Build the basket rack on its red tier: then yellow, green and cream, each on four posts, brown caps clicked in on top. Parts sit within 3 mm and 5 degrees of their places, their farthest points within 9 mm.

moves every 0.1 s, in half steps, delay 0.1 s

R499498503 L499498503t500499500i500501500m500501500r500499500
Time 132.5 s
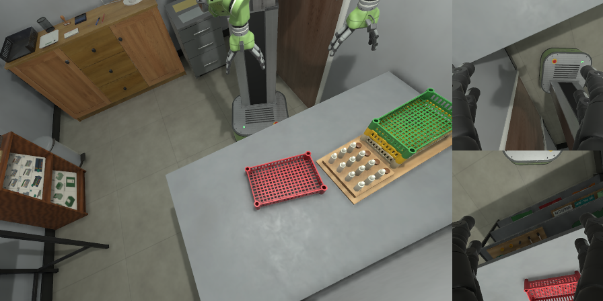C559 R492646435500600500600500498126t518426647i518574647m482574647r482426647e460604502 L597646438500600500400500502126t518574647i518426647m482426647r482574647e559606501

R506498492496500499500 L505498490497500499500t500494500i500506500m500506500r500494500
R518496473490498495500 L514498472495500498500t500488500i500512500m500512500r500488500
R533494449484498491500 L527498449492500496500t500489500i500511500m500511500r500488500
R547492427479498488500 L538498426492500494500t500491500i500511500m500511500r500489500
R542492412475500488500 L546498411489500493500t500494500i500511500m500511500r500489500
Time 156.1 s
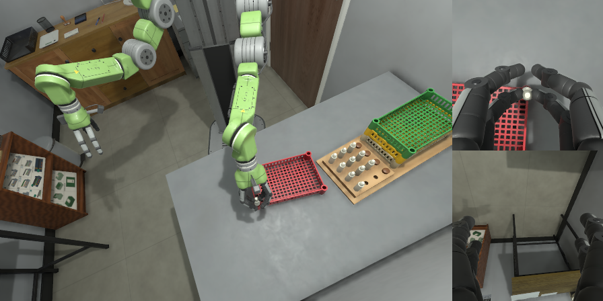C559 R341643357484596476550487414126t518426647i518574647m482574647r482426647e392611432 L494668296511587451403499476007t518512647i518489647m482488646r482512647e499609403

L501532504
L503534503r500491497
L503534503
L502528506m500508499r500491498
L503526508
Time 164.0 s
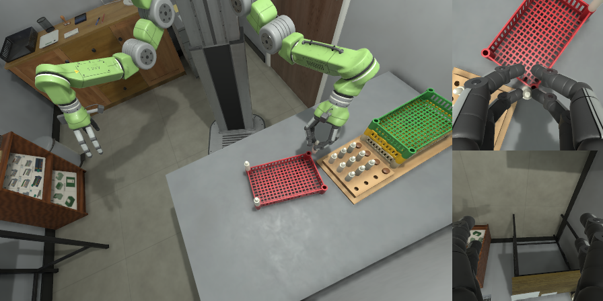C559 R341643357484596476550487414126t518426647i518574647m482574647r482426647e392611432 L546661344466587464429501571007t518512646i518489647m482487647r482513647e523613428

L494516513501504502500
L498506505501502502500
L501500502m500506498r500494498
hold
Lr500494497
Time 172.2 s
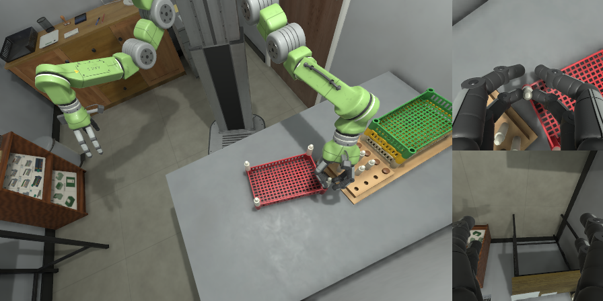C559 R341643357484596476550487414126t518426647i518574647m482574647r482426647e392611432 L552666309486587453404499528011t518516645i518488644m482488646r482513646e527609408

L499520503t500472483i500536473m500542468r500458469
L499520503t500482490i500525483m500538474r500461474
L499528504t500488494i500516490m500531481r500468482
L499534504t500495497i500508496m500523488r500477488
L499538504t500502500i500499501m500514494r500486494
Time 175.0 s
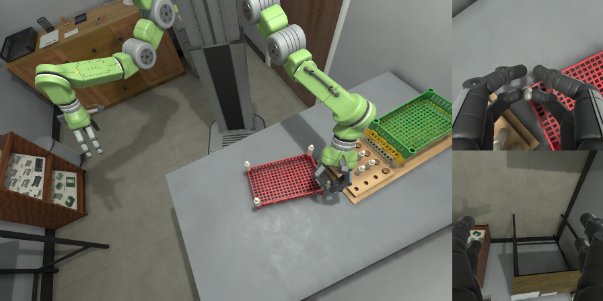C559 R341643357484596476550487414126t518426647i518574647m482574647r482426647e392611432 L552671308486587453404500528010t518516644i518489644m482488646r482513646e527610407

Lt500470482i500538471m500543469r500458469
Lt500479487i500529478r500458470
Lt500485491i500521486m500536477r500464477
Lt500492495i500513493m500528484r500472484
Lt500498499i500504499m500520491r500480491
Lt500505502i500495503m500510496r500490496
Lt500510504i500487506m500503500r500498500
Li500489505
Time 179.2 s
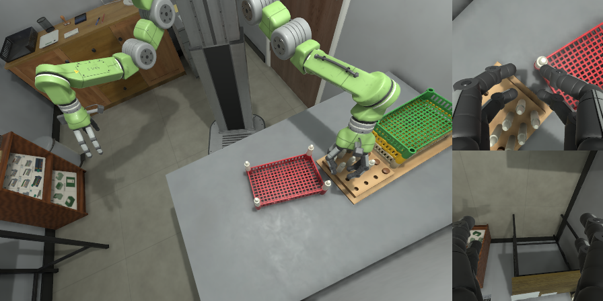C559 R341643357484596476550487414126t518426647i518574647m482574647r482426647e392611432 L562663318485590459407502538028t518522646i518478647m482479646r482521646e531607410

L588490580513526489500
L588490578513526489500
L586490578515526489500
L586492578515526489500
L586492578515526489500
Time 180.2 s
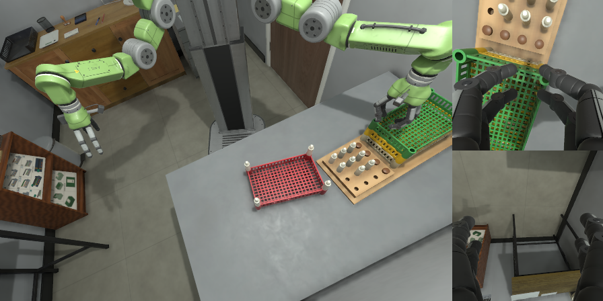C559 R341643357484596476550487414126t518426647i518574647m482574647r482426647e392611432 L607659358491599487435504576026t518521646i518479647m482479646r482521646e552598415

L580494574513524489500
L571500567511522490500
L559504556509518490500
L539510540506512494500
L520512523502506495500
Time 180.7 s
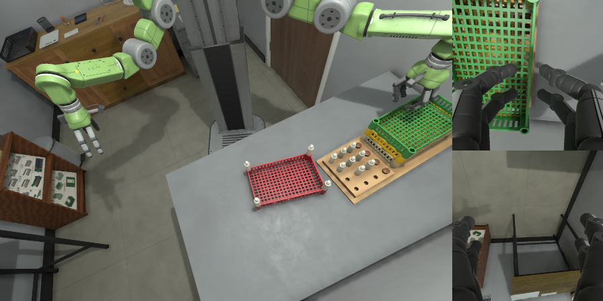C559 R341643357483596476550487414126t518426647i518574647m482574647r482426647e392611432 L628659377498600499453500588026t518521646i518479647m482479646r482521646e563594417

L508508512
L501502504
hold
hold
hold
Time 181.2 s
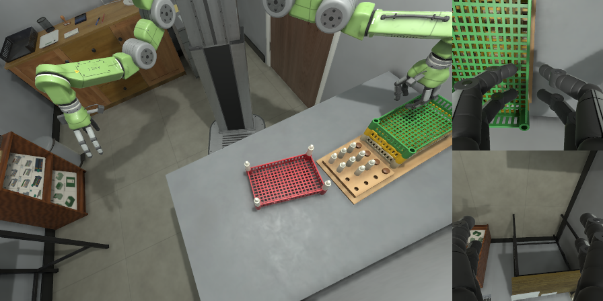C559 R341643357483596476550487414126t518426647i518574647m482574647r482426647e392611432 L631661379500600500455500589026t518521646i518479647m482479646r482521646e564595418

L497512503t500498500i500503500m500502500r500498500
L496528501t500496500i500505500m500505500r500495500
L496540501i500505500
L498538501t500496500i500505500m500505500r500495500
L499532503t500496500i500505500m500505500r500495500
L499522503t500496500i500505500m500505500r500495500
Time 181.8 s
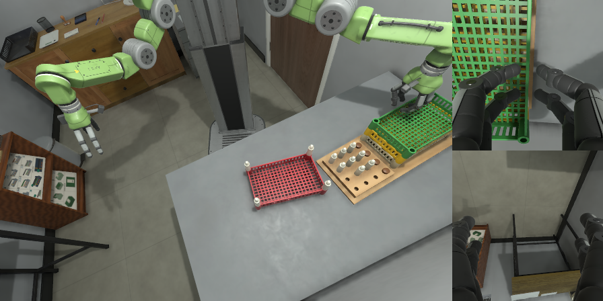C559 R341643357483596476550487414126t518426647i518574647m482574647r482426647e392611432 L630669379499600500454500589017t518517646i518484647m482484646r482516646e564597418

Lt500496500i500505500m500505500r500495500
Lt500496501i500505500m500505500r500495500
Lt500496501i500505500m500505500r500495500
Lt500496500i500505500m500505500r500495500
Lt500494500i500505500m500505500r500498500
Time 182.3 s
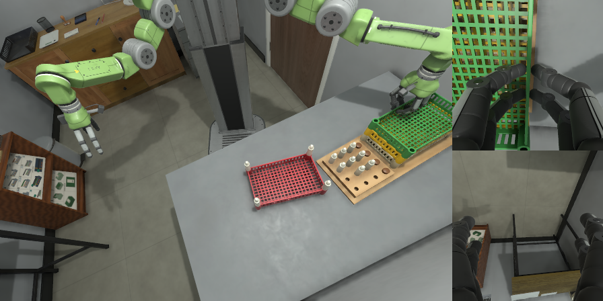C559 R341643357483596476550487414126t518426647i518574647m482574647r482426647e392611432 L630672379500600500454500589003t518511647i518491647m482491647r482509647e564597417

L498500501t500494497i500509496m500508496r500491496
Lt500482490i500526484m500526484r500473484
Lt500471481i500540469m500539470r500460470
L499492503497502497500t500469478i500543465m500542466r500457465
L497486503492502494500
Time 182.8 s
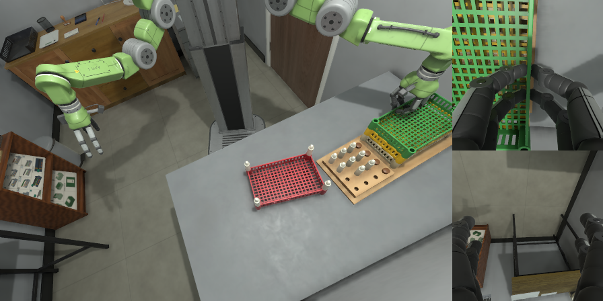C559 R341643357483596476550487414126t518426647i518574647m482574647r482426647e392611432 L630672379500600500454500589000t518507646i518494646m482494646r482507646e564597417

L496482506489500493500t500470479r500458467
L496480506487500494500
L494472508490500495500t500471480
L489468517492500496500
L472464537
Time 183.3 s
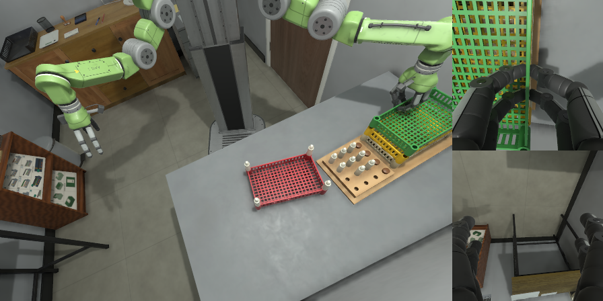C559 R341643357483596476550487414126t518426647i518574647m482574647r482426647e392611432 L630668380504600492455509589000t518506645i518494646m482494646r482507645e559602422

L452468563
L435476583
L430486593
L435498600
L444512603
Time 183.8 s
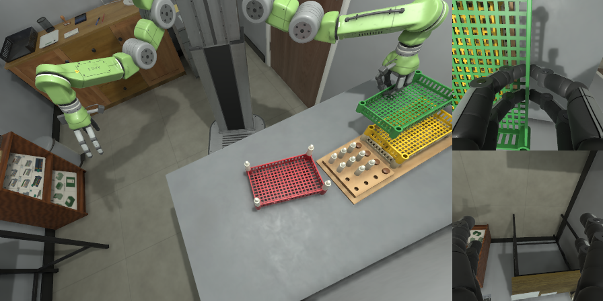C559 R341643357483596476550487414126t518426647i518574647m482574647r482426647e392611432 L618661395506599490455512589000t518506645i518494646m482494646r482507645e545610433

L465534603
L487556597
L504578581
L511592562
L511590539
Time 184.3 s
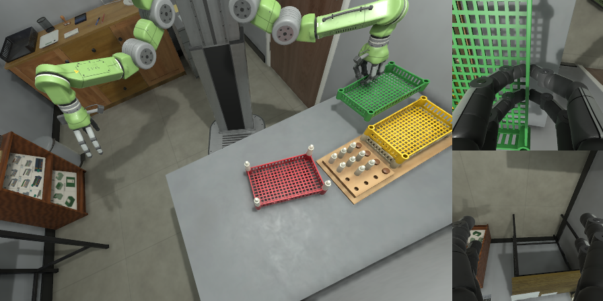C559 R341643357484596476550487414126t518426647i518574647m482574647r482426647e392611432 L610669417505599490455512589000t518506645i518494646m482494646r482507645e533617444

L506578523
L501558510
L499540504
L499518503
hold
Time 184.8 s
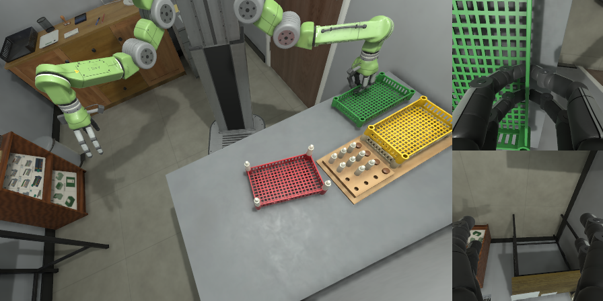C559 R341643357483596476550487414126t518426647i518574647m482574647r482426647e392611432 L612690425505599490455511589000t518506645i518494646m482494646r482507645e534622445

hold
hold
L500506500503500501500
L502514499505500502500
L502518499506500504500
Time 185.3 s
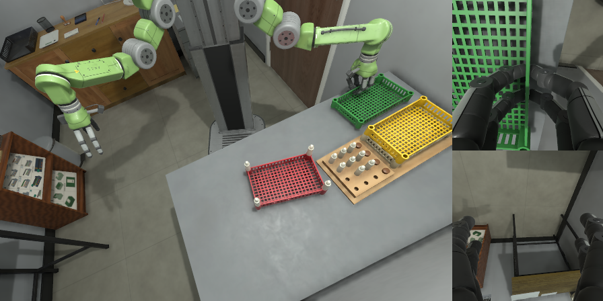C559 R341643357484596476550487414126t518426647i518574647m482574647r482426647e392611432 L612692424504600492455509589000t518506645i518494646m482494646r482507645e534622445

L502516499506500504500
L500510500
hold
hold
hold
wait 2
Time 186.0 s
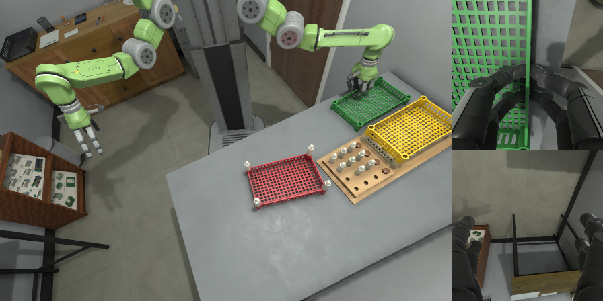C559 R341643357483596476550487414126t518426647i518574647m482574647r482426647e392611432 L613694424502600495455505589000t518506645i518494646m482494646r482507645e537622444

Li500543464r500459468
L501500502
hold
L499500503
hold
Lt500477486i500535475m500534477r500467478
Lt500492496i500514493m500513494r500487494
Lt500501500i500500501m500500501r500500501
Lt500501500i500499500m500499500r500501500
Lt500501500i500499500m500499500r500501500
Lt500501499i500498499m500499499r500501499
Lt500505499i500493499m500494499r500505499
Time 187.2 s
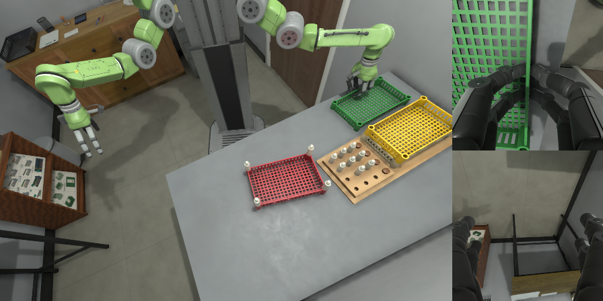C559 R341643357484596476550487414126t518426647i518574647m482574647r482426647e392611432 L613694424502600495455506589002t518509646i518491647m482491647r482509646e537622444

Lt500513500i500486499m500487499r500513500
Lt500511501i500489500m500488500r500511501
Lt500506501m500493501
Li500498501
hold
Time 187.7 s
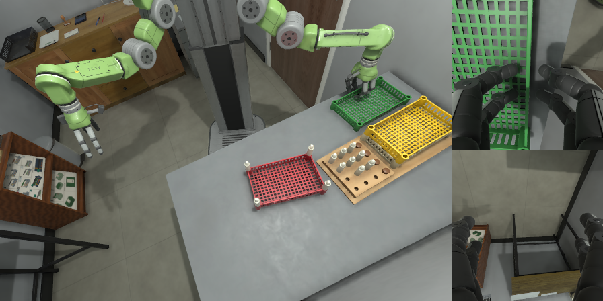C559 R341643357483596476550487414126t518426647i518574647m482574647r482426647e392611432 L613695424502600495455506589025t518521646i518479646m482479646r482520646e537622444

L501496502
L500478500
L501458496
L509438478501498497500
L519430456505498496500
L527432430506500494500
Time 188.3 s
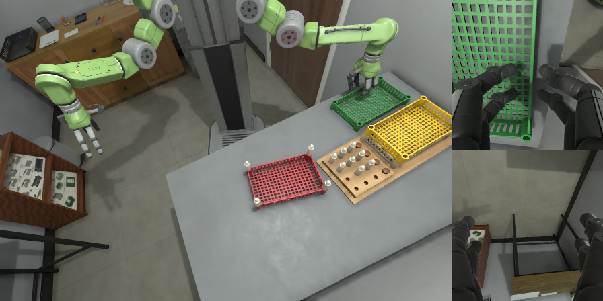C559 R341643357483596476550487414126t518426647i518574647m482574647r482426647e392611432 L614687422503600495455506589026t518521646i518479647m482479647r482521647e537620444

L534444412508500493500
L539454402508500493500
L540460400508500493500
L538466400508500491500
L537470403506500492500
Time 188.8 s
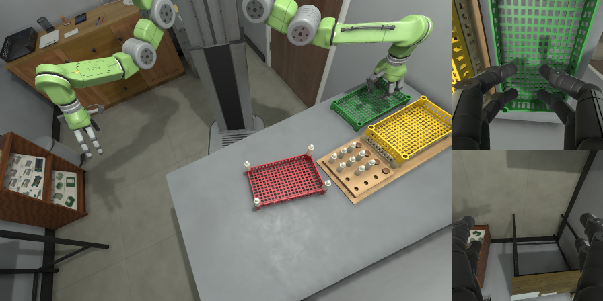C559 R341643357483596476550487414126t518426647i518574647m482574647r482426647e392611432 L621675403508600502455502589026t518521646i518479647m482479647r482521647e547611432

L534478414506500492500
L529488429504500492500
L518504454502500495500
L508512474501500496500
L501510491
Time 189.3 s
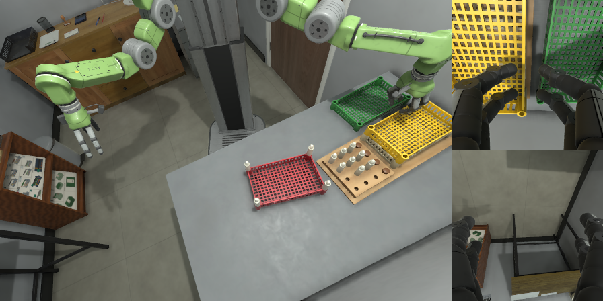C559 R341643357483596476550487414126t518426647i518574647m482574647r482426647e392611432 L631670380514599508454499589026t518521646i518479647m482479647r482521647e558601417

hold
hold
hold
hold
L494512502t500496500i500505500m500505500r500495500
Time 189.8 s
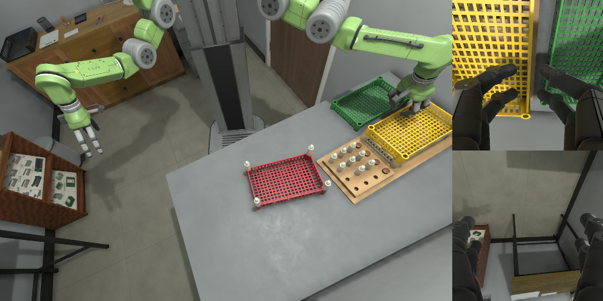C559 R341643357483596476550487414126t518426647i518574647m482574647r482426647e392611432 L631672379515598508454500589026t518521646i518479647m482479647r482521647e558601416

L491526503
L491538503t500496500i500506500m500505500r500495500
L495538504t500496500i500506500m500505500r500495500
L499532503t500496500i500506500m500505500r500495500
L499522503t500496500i500506500m500505500r500495500
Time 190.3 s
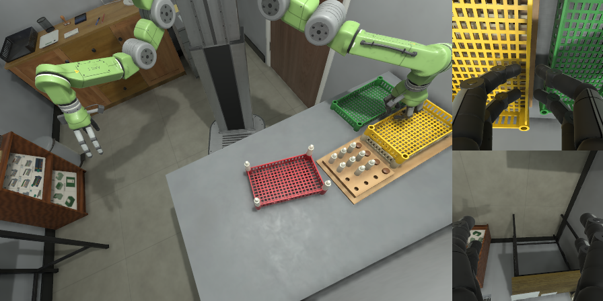C559 R341643357483596476550487414126t518426647i518574647m482574647r482426647e392611432 L630679379515598508454500589015t518516646i518485647m482485647r482515647e558603416

L498510501t500496500i500506500m500505500r500495500
Lt500496500i500506500m500505500r500495500
L498498501t500496500i500506499m500505500r500495500
Lt500496500i500501499m500505500r500499500
Lt500495498i500510496m500508496r500491496
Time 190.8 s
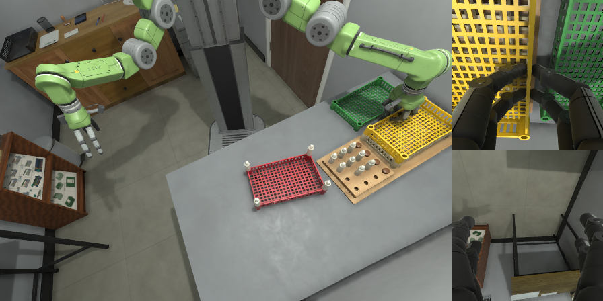C559 R341643357483596476550487414126t518426647i518574647m482574647r482426647e392611432 L630682379515598508454500589001t518510647i518492647m482492647r482509647e558603416

Lt500483490i500527484m500526484r500473484
Lt500473482i500541469m500539470r500460470
L499496503t500470479i500543464m500542466r500456465
L499486503495502498500i500543465m500541467r500457466
L497474503492502496500r500458467
L492462503492502496500t500471481
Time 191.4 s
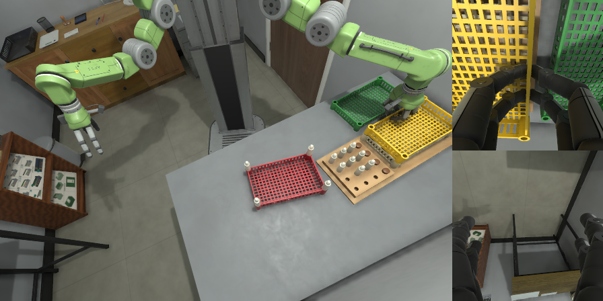C559 R341643357483596476550487414126t518426647i518574647m482574647r482426647e392611432 L630681379516598507455501589000t518507645i518494646m482494646r482507645e557604417

L487450500495502498500t500472481
L466440493497502499500
L441434482500504500500
L415442474500506500500e443518507
L401452470500506500500
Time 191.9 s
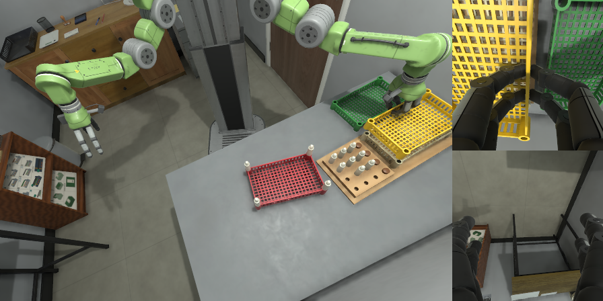C559 R341643357483596476550487414126t518426647i518574647m482574647r482426647e392611432 L624669377518598503457505590000t518507645i518494646m482494646r482507645e550607420

L395464470500506500500
L394468468501508502500
L392476469501508502500
L392478467501508502500
L392482467501506502500
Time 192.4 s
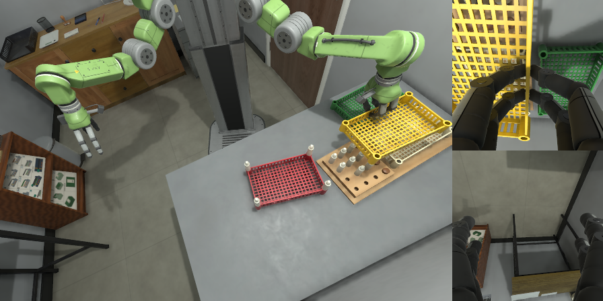C559 R341643357483596476550487414126t518426647i518574647m482574647r482426647e392611432 L598660369519598502463506593000t518507645i518494646m482494646r482507645e534610423

L391482465499506503500
L389486466499508503500
L389486466501508502500
L390490468501508502500e463500502
L390494468501508502500e466502501
